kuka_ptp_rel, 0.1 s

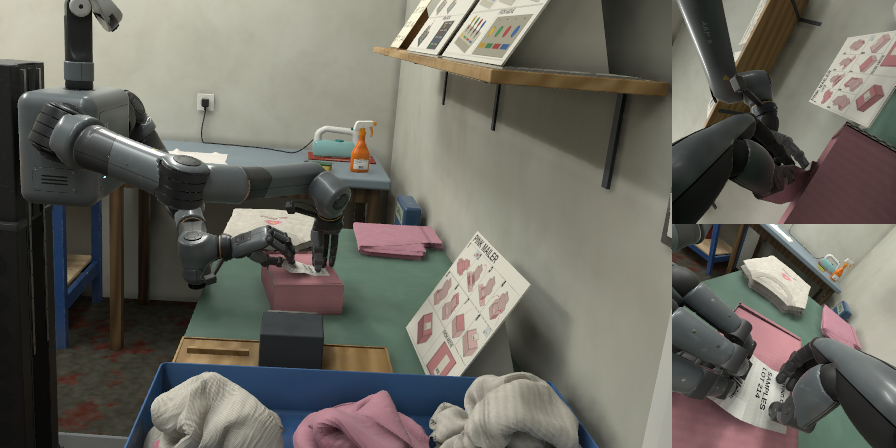R joints 69 37 -65 75 102 -62 -46, 626 -13 93, -1 -4 -100, 2 100 -4, 25, tips 17 26 123, 25 68 125, 6 68 125, -14 68 121. L joints 33 16 -75 87 -61 -85 81, 554 -44 107, 81 32 -49, -57 19 -80, 0, tips 17 -40 122, 24 -52 124, 6 -51 123, -13 -51 121. Torso joints 643. Base. Camera 636 -1641 626, 1 97 -26, 100 1 8

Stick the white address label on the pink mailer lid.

R: PTP_REL {A1 -0.22, A2 -0.37, A3 -0.03, A4 -0.60, A5 -0.04, A6 0.09, A7 -0.42}
R: GRIP(25.4)
L: PTP_REL {A1 0.07, A2 -0.09, A3 0.03, A4 -0.23, A5 0.10, A6 0.11, A7 0.06}
